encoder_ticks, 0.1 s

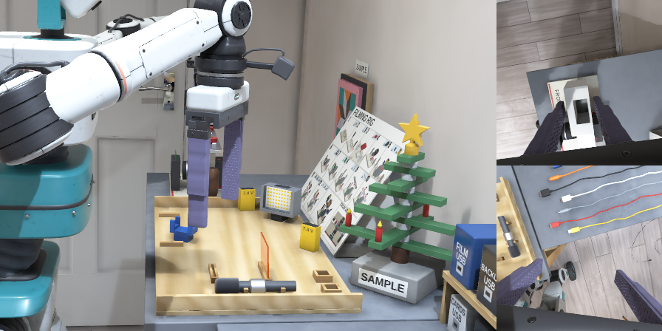R joints 133 82 -105 117 -71 111 -117, 330 -389 253, 0 0 -100, -42 -91 0, 128. L joints 116 64 -113 33 -84 100 -125, 426 689 210, 0 0 -100, 100 -4 0, 50. Torso joints 382. Base. Camera 219 -1315 535, 16 96 -24, 99 -15 5
3556,2978,856,3381,1235,3316,718,128,3372,2781,760,2427,1088,3184,624,50,382,0,0,2048

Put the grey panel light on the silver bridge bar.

3556,2979,856,3381,1235,3316,718,128,3379,2774,761,2417,1085,3192,620,50,382,0,0,2048
